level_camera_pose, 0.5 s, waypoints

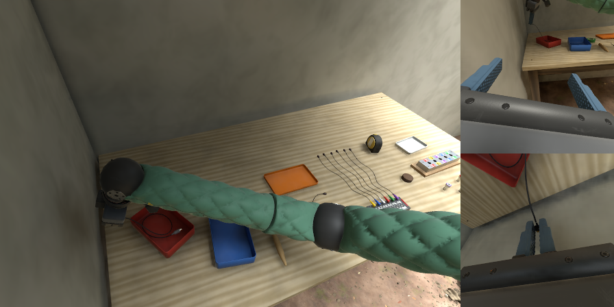R -290 615 411, -38 91 16, 7 20 -98, 9. L -30 621 -148, -36 7 93, 90 30 32, 110. Camera 778, 3 68 74, 100 -4 0
R428654353462591516507520402009 L492655213464507593590530532110

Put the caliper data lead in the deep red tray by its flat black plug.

R437675368471594516502517402000
